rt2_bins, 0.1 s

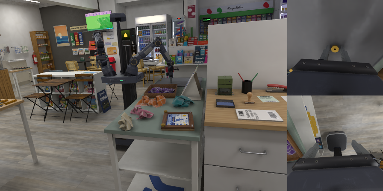R 445 5 306, 0 0 -100, 0 -100 0, 110. L -109 586 21, 0 0 -100, 97 25 0, 35. Base. Camera 2237 1053 576, -90 -32 -28, -31 95 -8

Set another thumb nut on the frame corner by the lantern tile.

0 128 128 128 128 128 128 0 128 128 127 128 128 128 173 128 128 128
